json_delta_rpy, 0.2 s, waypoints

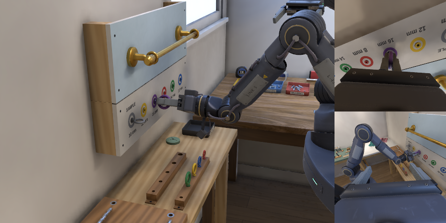R 223 -210 458, 53 77 -35, 82 -58 -2, 110. L 645 -56 231, 96 -27 0, 25 87 42, 9. Camera 519 1079 638, 9 -93 -36, -100 -9 -3

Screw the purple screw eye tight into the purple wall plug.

{"right": {"position": {"x": 0.1, "y": -0.1, "z": 0.0}}, "left": {"position": {"x": -0.3, "y": 0.1, "z": -0.6}, "rotation": {"roll": 27.4, "pitch": -6.9, "yaw": -1.7}, "grip": 0.00}}
